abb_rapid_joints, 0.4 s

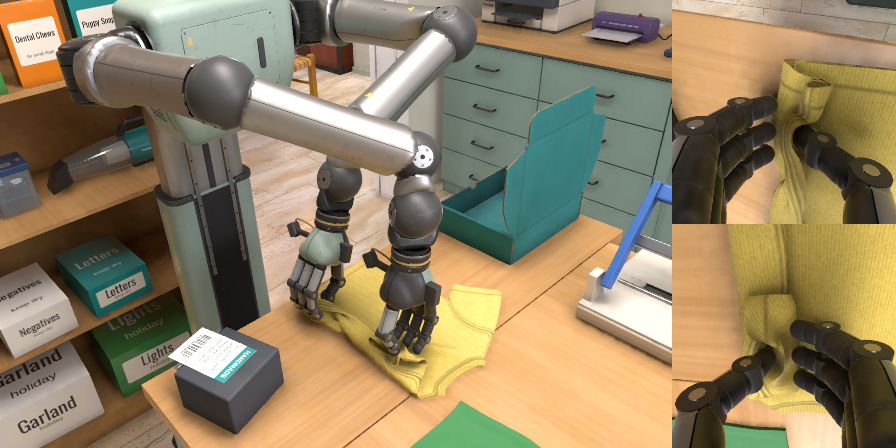R joints 97 -4 -126 57 -70 21 58, 625 -53 37, 0 -14 -99, -7 99 -14, 11, tips 0 -15 145, 23 14 146, 0 14 147, -23 14 146. L joints 92 13 -112 105 -48 -7 92, 444 -85 29, 4 -35 -93, -5 93 -36, 12, tips 0 16 145, 23 -14 147, 0 -14 147, -23 -14 147. Torso joints 790. Base. Camera 1128 -559 706, -67 52 -52, 65 76 -7
T_ROB_R: MoveAbsJ [96.6,-3.9,-125.5,56.9,-69.7,20.6,57.8], vmax, fine, tool0;
T_ROB_R: g_MoveTo 11.4;
T_ROB_R: Set_thumb [0.0,-15.3,144.9];
T_ROB_R: Set_index [23.0,13.8,146.4];
T_ROB_R: Set_middle [0.0,13.8,146.6];
T_ROB_R: Set_ring [-23.0,13.8,146.4];
T_ROB_L: MoveAbsJ [91.9,13.1,-112.0,105.4,-47.9,-6.6,92.4], vmax, fine, tool0;
T_ROB_L: g_MoveTo 12.3;
T_ROB_L: Set_thumb [0.0,16.1,145.2];
T_ROB_L: Set_index [23.0,-14.0,146.6];
T_ROB_L: Set_middle [0.0,-13.9,146.5];
T_ROB_L: Set_ring [-23.0,-13.9,146.7];
Set_torso [790.4];
Set_base [0.0,0.0,0.0];

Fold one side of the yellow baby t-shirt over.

T_ROB_R: MoveAbsJ [96.7,-0.6,-123.3,60.0,-67.7,19.6,58.3], vmax, fine, tool0;
T_ROB_R: g_MoveTo 20.0;
T_ROB_R: Set_thumb [0.0,-20.7,144.9];
T_ROB_R: Set_index [23.0,17.5,146.4];
T_ROB_R: Set_middle [0.0,18.5,146.7];
T_ROB_R: Set_ring [-23.0,17.4,146.4];
T_ROB_L: MoveAbsJ [93.6,9.5,-111.8,103.1,-53.0,-3.9,95.4], vmax, fine, tool0;
T_ROB_L: g_MoveTo 18.7;
T_ROB_L: Set_thumb [0.0,19.8,145.3];
T_ROB_L: Set_index [23.0,-18.0,146.7];
T_ROB_L: Set_middle [0.0,-18.1,146.7];
T_ROB_L: Set_ring [-23.0,-18.0,146.7];
